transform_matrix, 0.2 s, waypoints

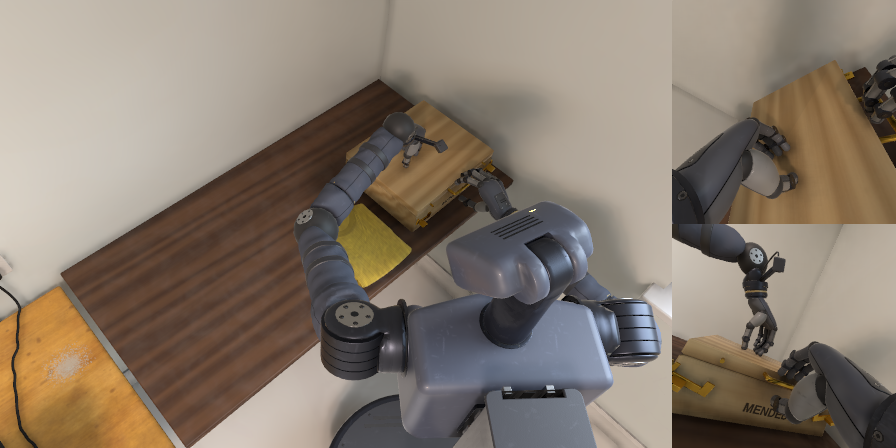R 597 -106 87, 63 52 -58, 57 19 80, 32, tips 14 25 124, 21 70 125, 4 73 125, -12 77 121, -27 74 109. L 689 22 113, 0 0 -100, -88 48 0, 34, tips 14 -23 125, 22 -71 125, 4 -72 125, -13 -72 122, -28 -74 109. Base. Camera -315 302 1266, 57 -5 -82, -4 -100 4
right matrix: -0.522 0.574 0.631 0.597 0.834 0.188 0.518 -0.106 0.178 0.797 -0.577 0.087; gripper: 0.032; thumb: 0.014 0.025 0.124; index: 0.021 0.070 0.125; middle: 0.004 0.073 0.125; ring: -0.012 0.077 0.121; little: -0.027 0.074 0.109
left matrix: -0.483 -0.875 -0.004 0.689 -0.875 0.483 0.000 0.022 0.002 0.003 -1.000 0.113; gripper: 0.034; thumb: 0.014 -0.023 0.125; index: 0.022 -0.071 0.125; middle: 0.004 -0.072 0.125; ring: -0.013 -0.072 0.122; little: -0.028 -0.074 0.109
base: 0.000 0.000 0.000

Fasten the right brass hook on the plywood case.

right matrix: -0.522 0.575 0.630 0.596 0.834 0.189 0.519 -0.107 0.179 0.796 -0.578 0.087; thumb: 0.015 0.024 0.124; middle: 0.004 0.071 0.125; ring: -0.012 0.071 0.121
left matrix: -0.482 -0.876 -0.006 0.689 -0.876 0.482 0.001 0.022 0.002 0.005 -1.000 0.106; thumb: 0.016 -0.023 0.125; index: 0.021 -0.072 0.125; ring: -0.012 -0.072 0.122
